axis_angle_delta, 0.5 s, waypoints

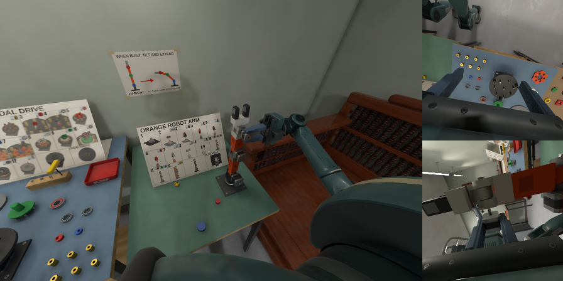R 419 -289 342, 1 100 1, -1 1 -100, 27. L 274 393 379, 0 0 -100, 0 100 0, 110. Base. Head -22 38. Camera 109 -32 622, 73 -29 -62, -37 -93 0

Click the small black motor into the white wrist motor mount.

right position: 2.0 0.0 0.0; rotation: -0.29 -0.70 0.65 0.7; gripper: 0.1
left position: 0.0 0.0 -0.1
base: 0.0 0.0 0.0
head: 0.8 0.1
